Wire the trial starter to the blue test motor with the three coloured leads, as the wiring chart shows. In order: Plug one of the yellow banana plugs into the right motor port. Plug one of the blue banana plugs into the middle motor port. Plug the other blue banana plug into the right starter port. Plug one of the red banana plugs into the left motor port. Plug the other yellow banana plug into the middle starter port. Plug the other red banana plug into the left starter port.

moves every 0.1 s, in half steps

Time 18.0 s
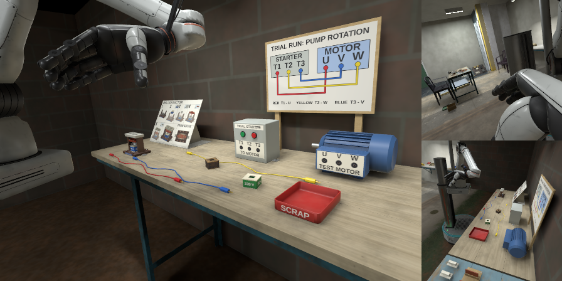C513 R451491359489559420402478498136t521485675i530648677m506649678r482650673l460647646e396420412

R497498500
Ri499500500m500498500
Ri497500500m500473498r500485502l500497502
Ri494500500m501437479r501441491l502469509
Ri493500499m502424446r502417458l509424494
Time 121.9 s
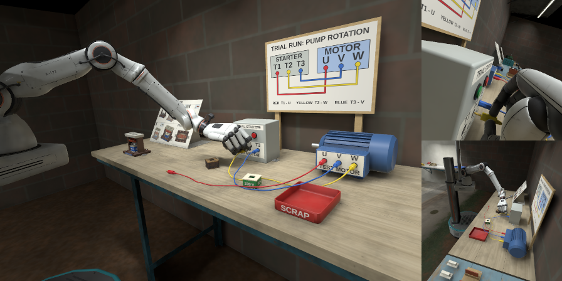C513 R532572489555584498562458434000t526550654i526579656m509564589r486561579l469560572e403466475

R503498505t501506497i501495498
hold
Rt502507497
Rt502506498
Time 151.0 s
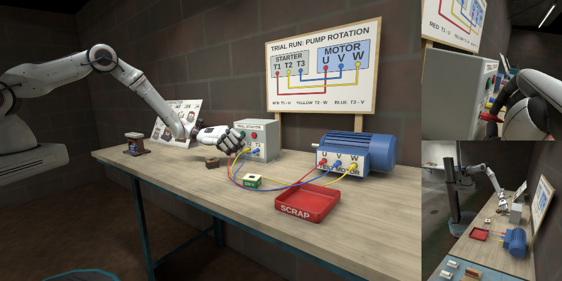C513 R527573499566575505560450438002t522549653i526581657m509564589r486561579l469559572e401467479

R495498496t501499499i500501499
R491498493t501498500i500502499
Rt500498500
hold
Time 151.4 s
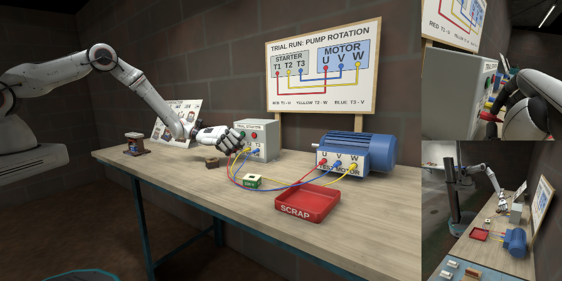C513 R526573499566575504560450438005t522548653i526584656m509564589r486561579l469559572e401466479

Rt500501500m500500501r500499501l500500501
Rt501501501i499502501m500499507r500500504l500499502
Rt502503502i500499501m499498516r500496514l501496512
Rt502505502i500496501
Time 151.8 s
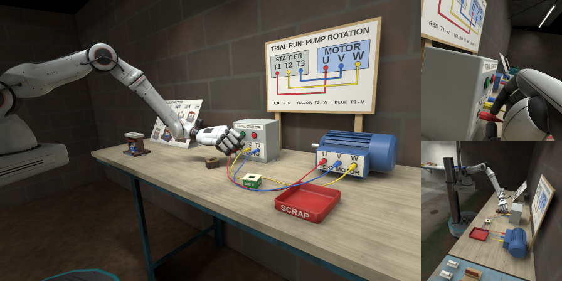C513 R526573498566575504560450438004t523548654i525585657m509562597r486559585l469557577e401466479

hold
Rt501499500i501495500
Rt501506496i501493496m500500499r500500499l501500499
Rt502514493i503487492m500500496r500500496l501501496
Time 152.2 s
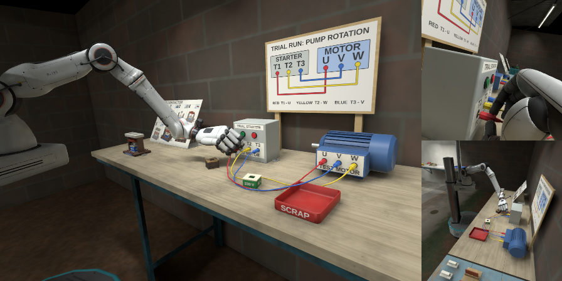C513 R526573498566575504560450438000t524550655i526581657m509562604r486557593l470555584e401466479

Rt503520490i504483489m500500495
R498496499i503483490m500500495r500500496l501501496
Rt502518491i501482490m501500496r500500496l501501497
Rm501500496r500501496l501501497
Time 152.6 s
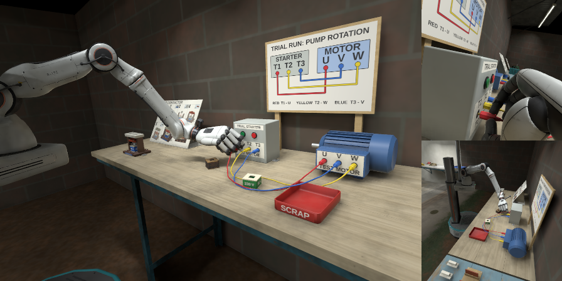C513 R526573498566575504560450438000t524552654i527581656m509562598r486557588l470557579e401467479

Rm500500496r500501496l500501497
R500496503m500500496r500501496l500501497
R502496507m500500496r500501496l500501497
R505494509m500501496r499501496l500501497
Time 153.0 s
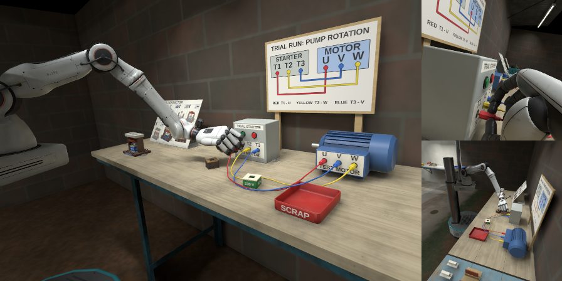C513 R526574498566575504560450437000t525552654i531580656m509562593r486558583l470558575e401467479

R509494515
R512494517t503518491m500502498r499502498l500501498
R515494520
hold
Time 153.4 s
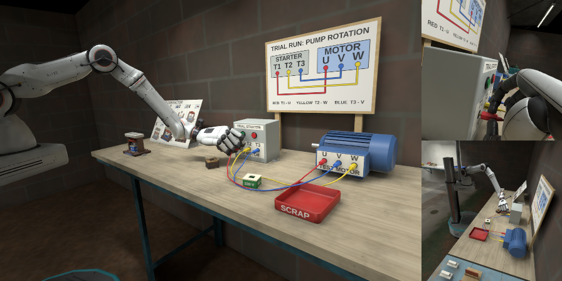C513 R527574499566575504560450437000t522553653i531580655m509564590r485560580l469560572e402468479

hold
hold
R504494508t503509496i499490495
R498494503t501500500i500499500
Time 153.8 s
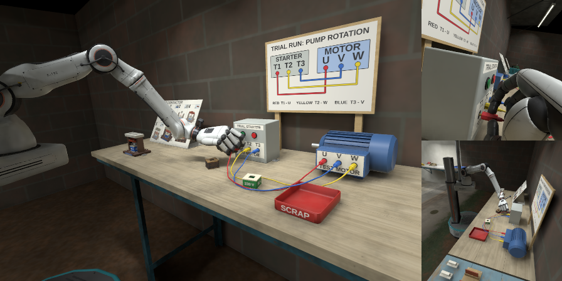C513 R527573499567574505560450437000t521552653i530580656m509564589r485560580l469560572e401468479

R498496503t500499500i500501500
R499496502t500499500
R496496499t500499499i500501499
R492498494t500499499i500501499
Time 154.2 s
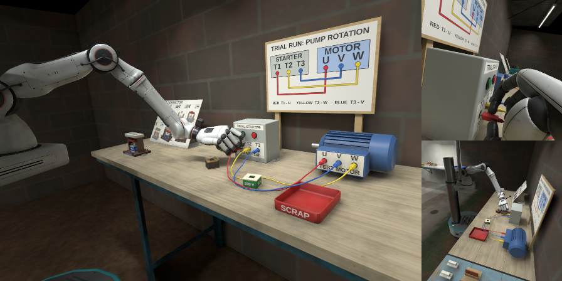C513 R526573499566575504560450438003t521549653i531583656m509564589r485560580l469560572e401467479

hold
hold
hold
Rr501500500l499500500
Rt503502502i497500501m499498516r500497514l501496513
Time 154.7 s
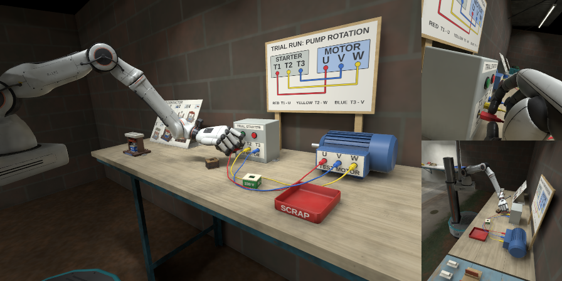C513 R526573498566575504560450438004t521549652i531583655m509564589r485560580l469560572e401466479

Rt503504502i495498501r500497514
Rt503499502m500499512
Rt502500500i498501500
Rt502507497i501494497m500500499r500500498l501500498
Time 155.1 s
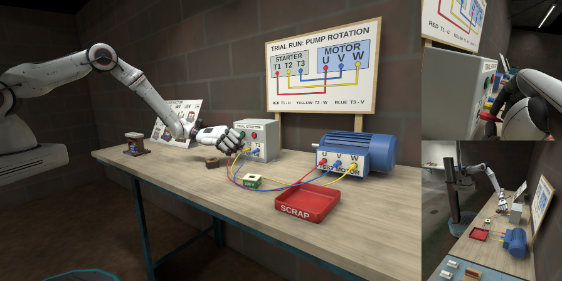C513 R526573498566575504560450438002t524549655i526583656m509562605r486557594l470556585e401466479

Rt501516493i502487493m500500495r500500496l501500496
Rt502520490i503483490r500500496
Rt502518491i503484491m500500495r500500496l501501496
Ri504483491m500500496r500500496l501501496
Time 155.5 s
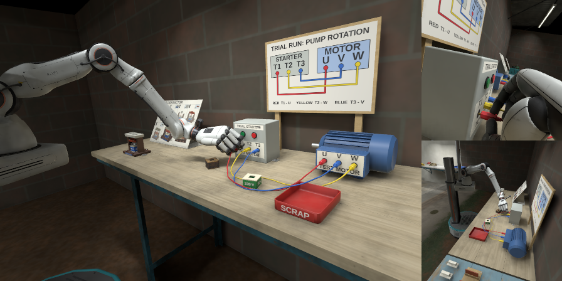C513 R526573498566575504560450438000t524553653i526581655m509562600r486557590l470556581e401467479

Rm500500496r500501496
Ri502483491m500500496r500501496l500501497
R501494506m500500496r500501496l500501497
R502494507m500500496r500501496l500501497
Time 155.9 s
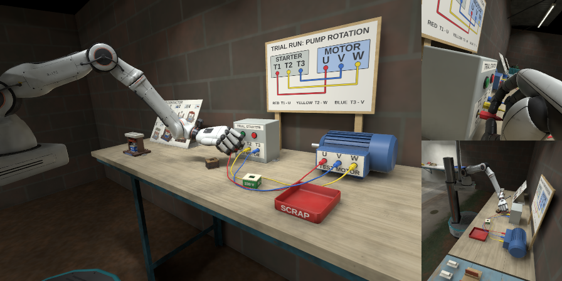C513 R526574498566575504560450438000t525553653i530581655m509562595r486558585l470557577e401467479

R505496507t503517492m500501496r500501497l500501497
R508496512
R512494514m500502498r499502498l500501498
R515494517
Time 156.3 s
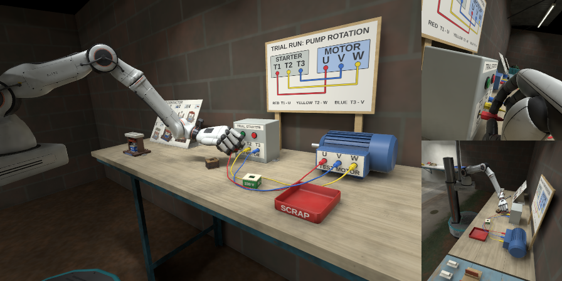C513 R526574498566575504560450437000t523553653i528581655m509563590r486559581l469559573e401467479

hold
R512494514
hold
hold
R510496516
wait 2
R509498517
hold
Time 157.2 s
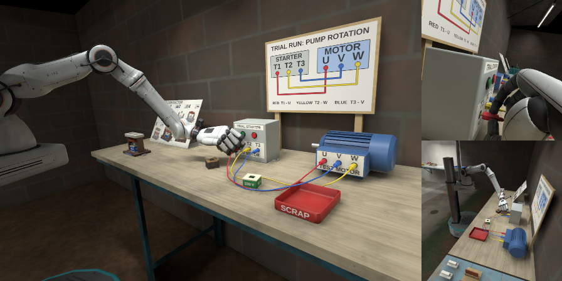C513 R527574499567574504560450437000t521553652i528581655m509564590r486560580l469559572e402468479

hold
hold
R508498516
R506498518
R508500519
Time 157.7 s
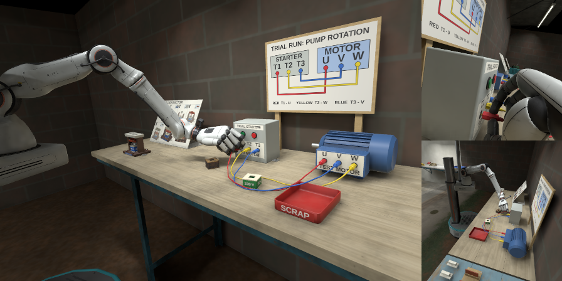C513 R527574499567574505560450437000t522553652i528581655m509564590r486560580l469559572e402468480

R506500518
R503500515
hold
hold
R501498508
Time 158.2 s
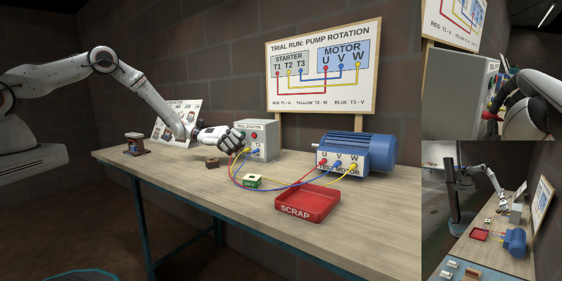C513 R527574500567575504560450437000t522553653i528582655m509564590r486560580l469559572e402469480

R499496502
R498496499
R497498498t504518492m500500499r500501499
R496498499
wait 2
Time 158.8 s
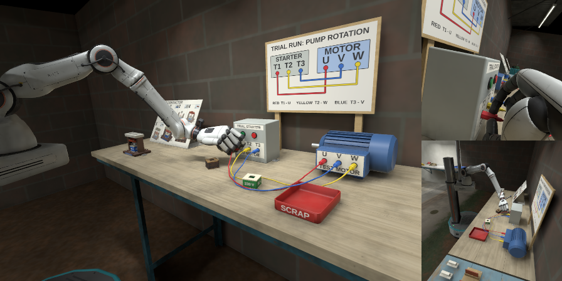C513 R527574500566575504560450438000t523553653i528582656m509564589r486561579l469559572e401468480

hold
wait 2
R495498496
hold
hold
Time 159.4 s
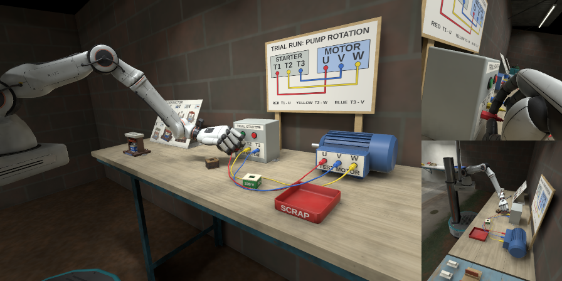C513 R527574500566575504560450438000t524553654i528582656m509564589r486561579l469559572e401468480

Rt502513494i501486493
Rt501505498i500495498
Rt500499500i500501500
Rt500499500
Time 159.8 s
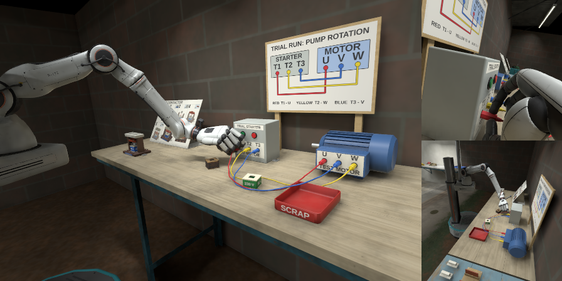C513 R527574500566575504560450438001t524552654i528583657m509564589r486561579l469559572e401468480

R497498498t500498499i500501499
Rt500498499i500501499
Rt500494501i499505500m500499503r500499502l500499502
Rt500488501i498512500m500499508r500496504
Rt500485501i497515500m500499508r500498508l501497507
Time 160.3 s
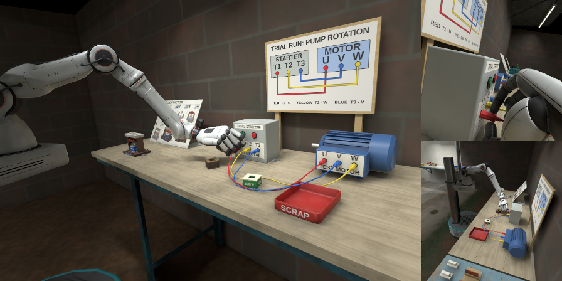C513 R527574500566575504560450438011t524545654i527590656m509563592r486559581l468558574e401468479

Rt496483508i496516509m500500509r500499506l501498505
Rt495485516i496511514m500499508r500500504l502497505
Rt498492513i498505511m500499507r500500503l501498504
Rt500497506i499505506r500500503
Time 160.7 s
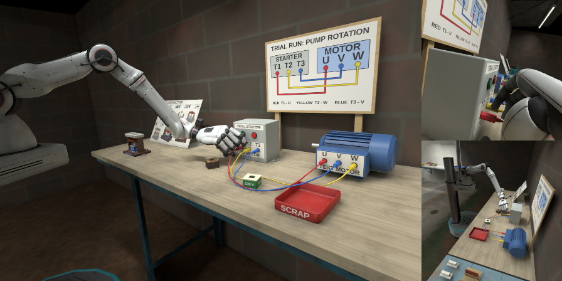C513 R526573500567575504560450438036t519525669i522602668m509562604r486557589l470555580e401467480

Rt500499501i498510505r500500503l500500502
Rt500497501i498512505r500500503l500501502
Rt501499500i498513505r500500503
Ri498514504l501501502
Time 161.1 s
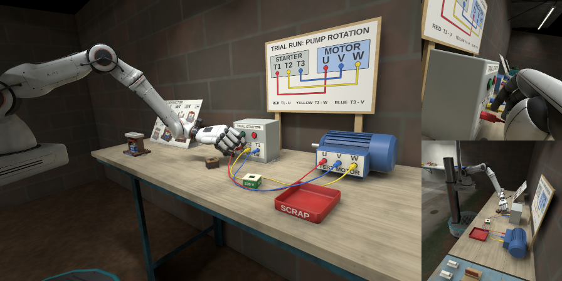C513 R526573500567574503560449438038t520523670i522603671m509562605r486557593l469555583e401467480

Rt501500500i499515503
R505506494i499516502
R502498494i499517502
R496484492i499518501
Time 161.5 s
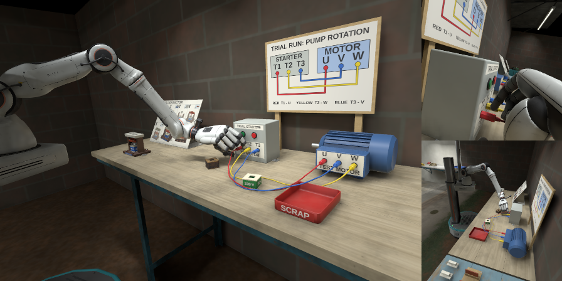C513 R525573500567574503560449438038t521524670i522605672m509562605r486558594l470556585e401467480

R484462488502500501500i498518501
R471442482501500498500i498516500
R455428482502500494500i500495499
R443422478501500493500i501488498
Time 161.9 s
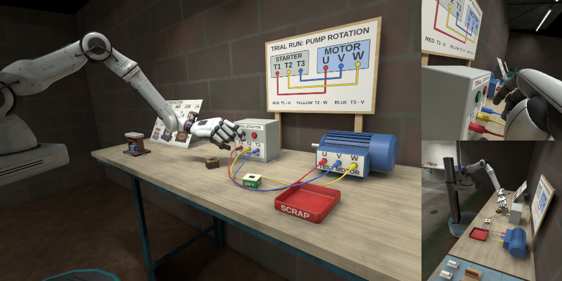C513 R520562497569573504559448438047t521523670i520621673m509562605r486558594l470556585e396455478

R438424469502500491500i501489499
R437430460502500491500
R441442458501500493500i500498500
R447452460499500494500
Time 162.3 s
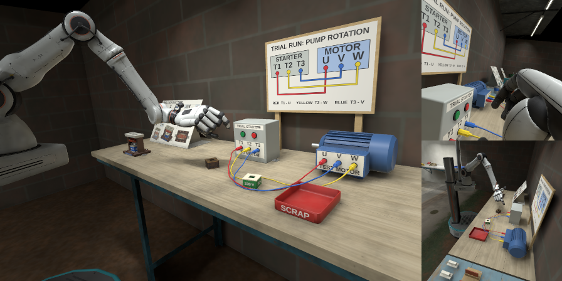C513 R507547490573568505556445438041t521523670i521610672m509562605r486558594l470556585e387439473

R459466468
R472476478500500497500
R484488488
hold
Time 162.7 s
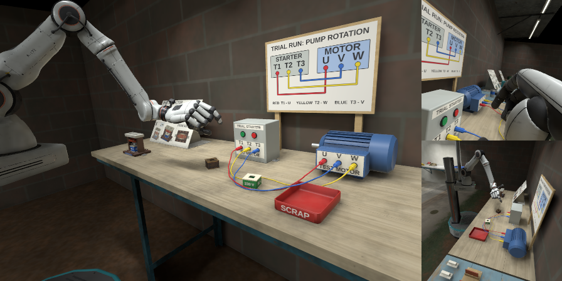C513 R500542485574567505555444438041t521523670i521610672m509562605r486558594l470556585e383434470

hold
hold
hold
R499496502
hold
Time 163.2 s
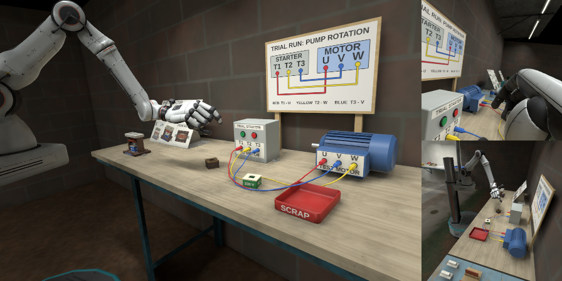C513 R501541485574567505555444438041t521523670i521610672m509562605r486558594l470556585e383434470

hold
R498498499
hold
hold
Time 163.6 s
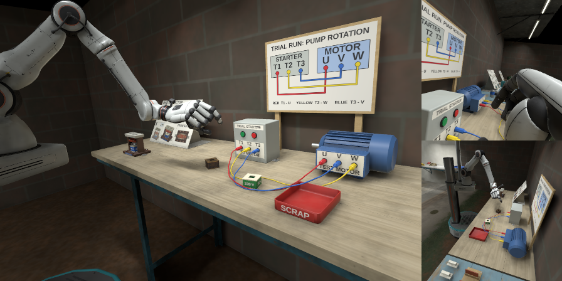C513 R501541485574567505555444438041t521523670i521610672m509562605r486558594l470556585e383434470

hold
hold
hold
hold
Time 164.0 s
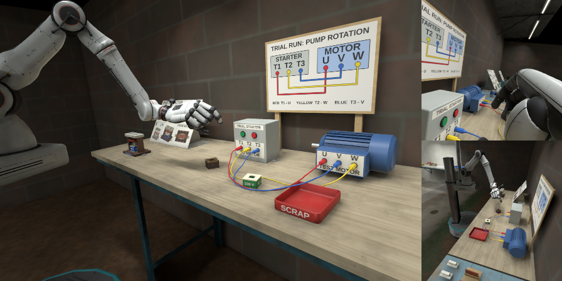C513 R501541485574567505555444438041t521523670i521610672m509562605r486558594l470556585e383434470

done
